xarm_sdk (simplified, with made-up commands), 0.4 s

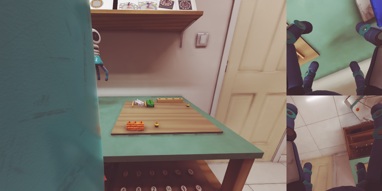R 273 -390 1247, 0 0 -100, 0 100 0, 126, tips 0 -73 123, 72 0 123, 0 72 123, -72 0 123. L 176 696 975, 0 0 -100, -95 30 0, 87, tips 0 50 123, 50 0 123, 0 -50 123, -50 0 123. Base. Head 60 16. Camera 124 81 1037, 49 83 -27, 86 -51 0
right.set_servo_cartesian([273.4, -389.6, 1246.7, 180.0, -0.1, -180.0])
right.set_gripper_position(850)
right.move_thumb(0.0, -72.6, 123.2)
right.move_index(72.4, 0.0, 123.3)
right.move_middle(0.0, 72.4, 123.3)
right.move_ring(-72.4, 0.0, 123.3)
left.set_servo_cartesian([175.7, 696.1, 975.5, -179.9, -0.1, -107.7])
left.set_gripper_position(584)
left.move_thumb(0.0, 49.8, 123.0)
left.move_index(50.1, 0.0, 123.3)
left.move_middle(0.0, -50.1, 123.1)
left.move_ring(-50.1, 0.0, 123.1)
base.move(0.0, 0.0, 0.0)
head.move(59.5, 15.9)

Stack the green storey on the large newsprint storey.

right.move_ring(-72.3, 0.0, 123.3)
left.set_servo_cartesian([260.6, 652.5, 962.1, -180.1, -0.1, -124.5])
left.set_gripper_position(585)
left.move_thumb(0.0, 50.5, 123.1)
left.move_index(51.0, 0.0, 123.2)
left.move_middle(0.0, -50.3, 123.1)
left.move_ring(-49.9, 0.0, 123.1)
base.move(-0.1, 0.0, 0.0)
head.move(59.4, 16.0)
